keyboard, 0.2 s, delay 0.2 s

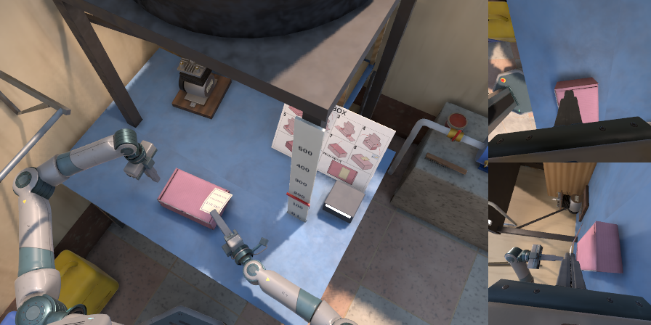R -201 1395 486, -56 10 82, 6 99 -8, 0. L -426 1388 631, 12 99 -5, 43 0 90, 0. Base. Camera 1548, -6 89 44, 100 7 0

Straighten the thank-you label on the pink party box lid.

R> a39 f5 w25 i1 j1 x1 L> d38 f3 s4
